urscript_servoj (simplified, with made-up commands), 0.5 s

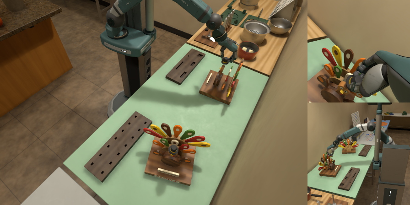R joints -95 40 77 24 4, -13 698 237, -5 3 -100, -2 100 3, 17, tips 16 31 124, 21 62 125, 4 64 125. Torso joints 728. Base. Camera 922 719 920, -54 -28 -80, -47 88 1
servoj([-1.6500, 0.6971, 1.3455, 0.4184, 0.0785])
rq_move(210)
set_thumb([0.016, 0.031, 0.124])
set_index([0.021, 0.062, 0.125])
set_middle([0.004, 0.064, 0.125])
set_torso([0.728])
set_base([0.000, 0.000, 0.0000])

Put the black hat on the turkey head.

servoj([-1.6503, 0.7139, 1.3543, 0.3908, 0.0791])
rq_move(249)
set_thumb([0.017, 0.046, 0.120])
set_index([0.021, 0.053, 0.122])
set_middle([0.004, 0.059, 0.123])
set_base([0.000, 0.000, -0.0001])
